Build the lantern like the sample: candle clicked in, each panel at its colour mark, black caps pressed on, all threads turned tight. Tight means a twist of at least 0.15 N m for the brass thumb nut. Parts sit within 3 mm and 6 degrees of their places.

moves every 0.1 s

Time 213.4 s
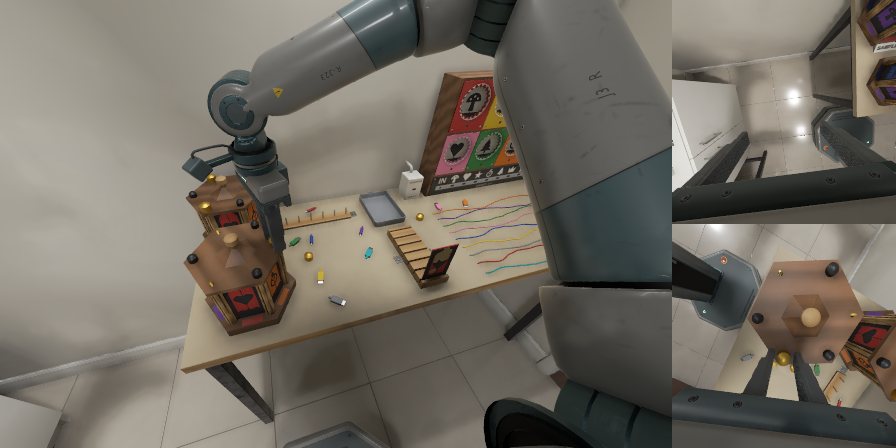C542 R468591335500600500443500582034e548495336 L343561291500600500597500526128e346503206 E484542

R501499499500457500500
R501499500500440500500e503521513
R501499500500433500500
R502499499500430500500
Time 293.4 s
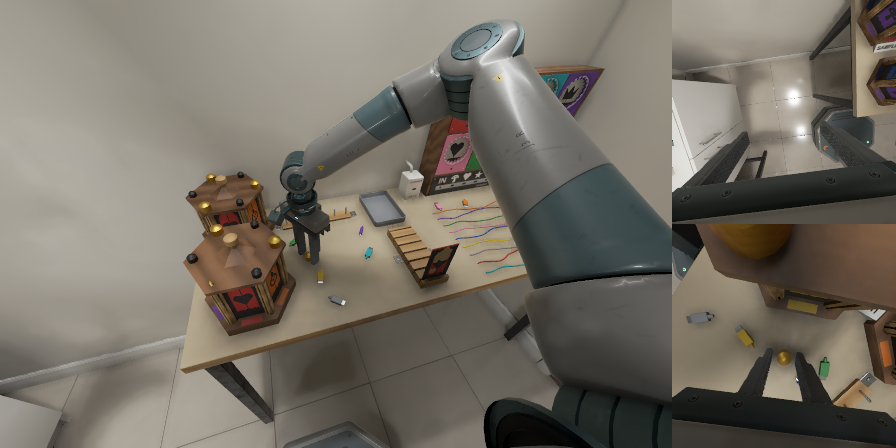C542 R481631358500600500427500568041e553517348 L343561291500600500597500526128e346503206 E484542

R501500499500500500460
R501500499500500500460
R501500499500500500476
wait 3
R500485498500497500500
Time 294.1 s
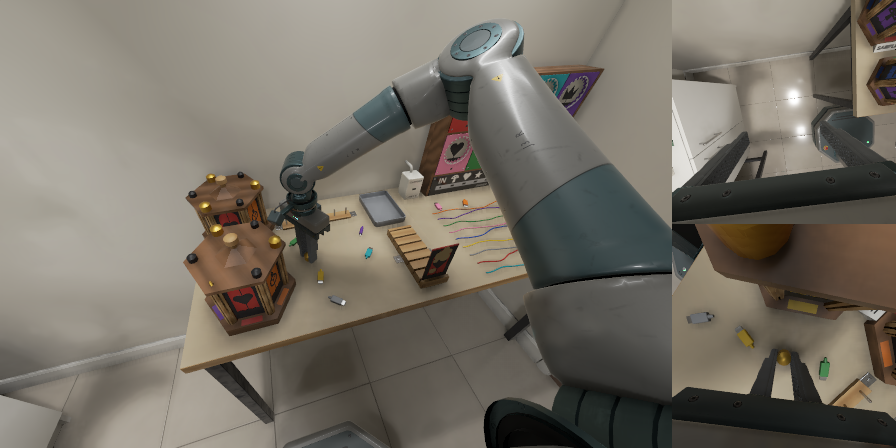C542 R481631358500600500427500568024e553517348 L343561291500600500597500526128e346503206 E484542

R499470497500493500500
R497455495500486500500
R496449492500481500500
R494448490500477500500
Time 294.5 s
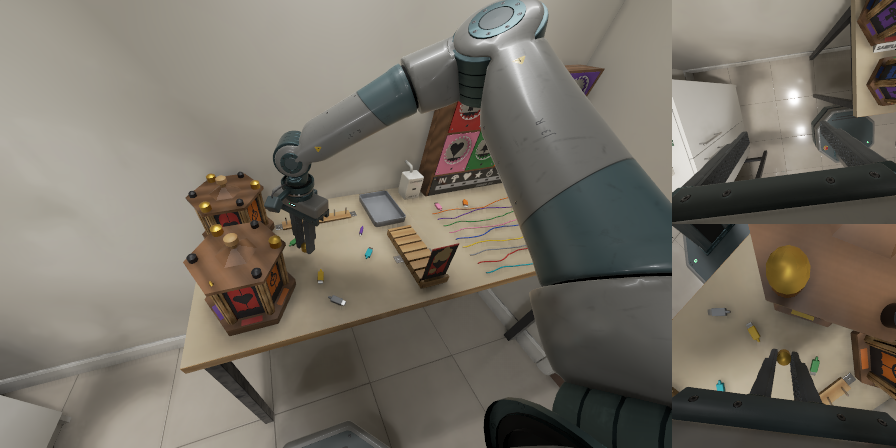C542 R480618356500600500417500556024e555512346 L343561290500600500597500526128e346503206 E484542

R494449489500475500500
R493451489500474500500
R493452489500474500500
R493454489500475500500
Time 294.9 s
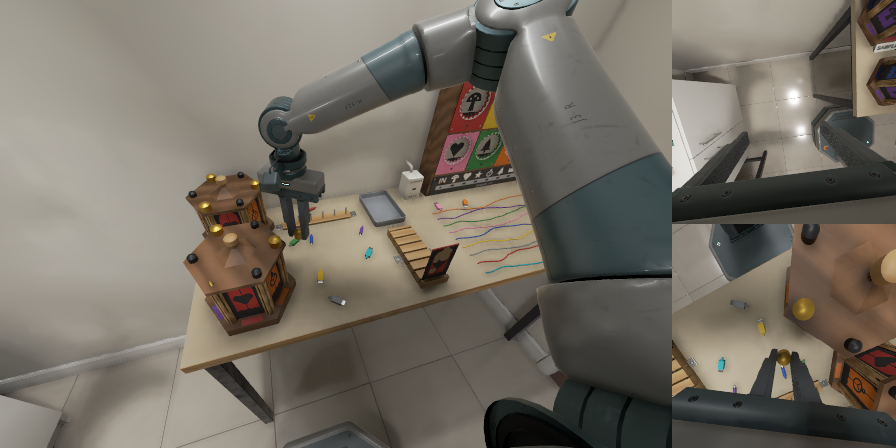C542 R477602353500600500405500530024e557506343 L343561291500600500597500526128e346503206 E484542

R494455489500475500500
R494459489500475500500
R494463489500474500500e497489494
R493470489500474500500
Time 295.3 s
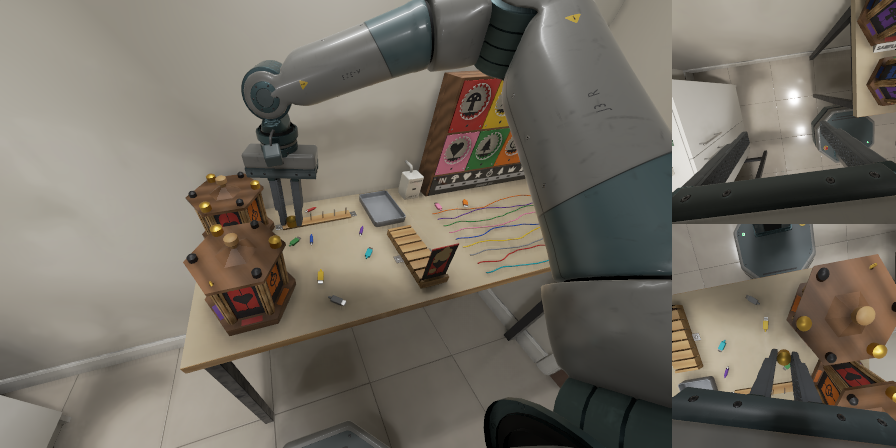C542 R475589350500600500400500503024e557502341 L343561291500600500597500526128e346503206 E484542

R493476489500474500500
R493482488500474500500
R493485489499475500500
R494488489499475500500
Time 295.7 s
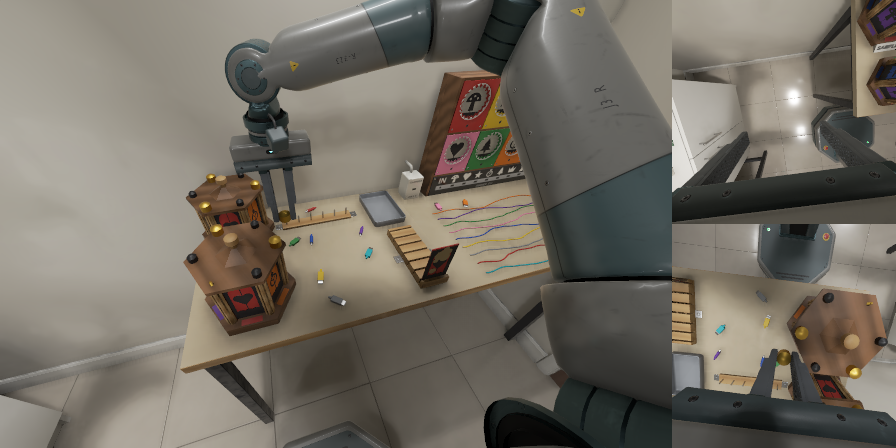C542 R472584347500600500403500474024e556500340 L343561291500600500597500526128e346503206 E484542

R494491489500475500500
R494492489500474500500
R493493489500474500500
R493494489500474500500
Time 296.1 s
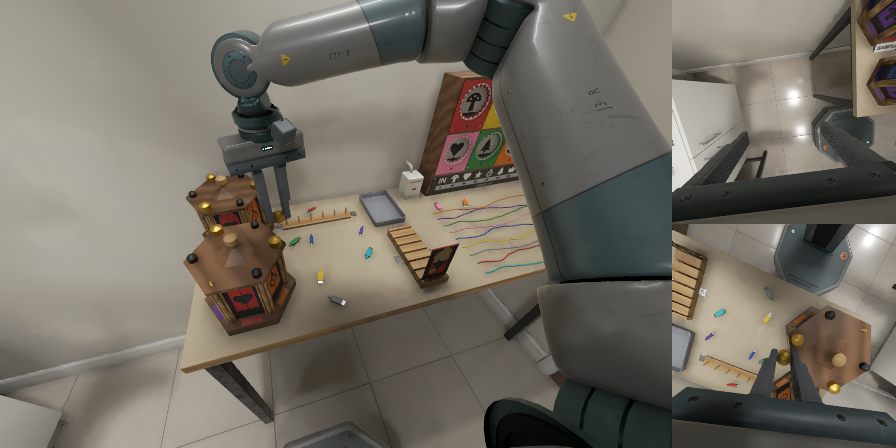C542 R470581343500600500415500448024e554502341 L343561291500600500597500526128e346503206 E484542

R493495489500475500500
R493495489500475500500
R494495489500474500500e492503501
R494495489500474500500
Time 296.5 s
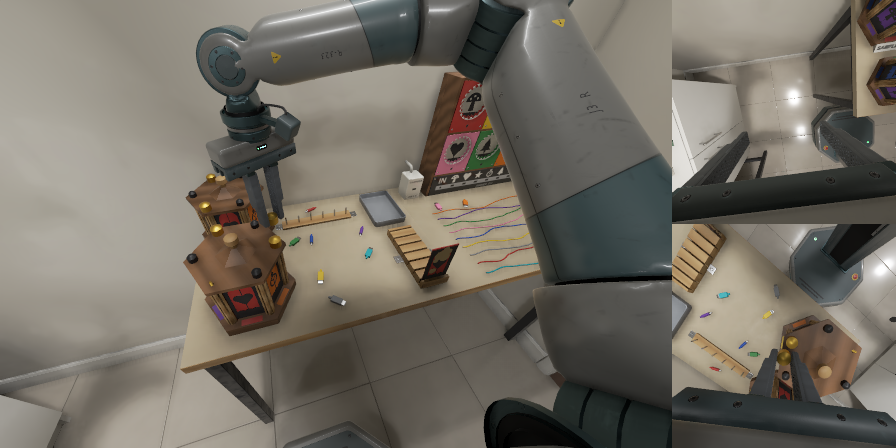C542 R467580340501600500433500426024e552503341 L343561291500600500597500526128e346503206 E484542

R494494489500474501500
R493494489500475501500
R493495489500475500500
R493495488500475500500
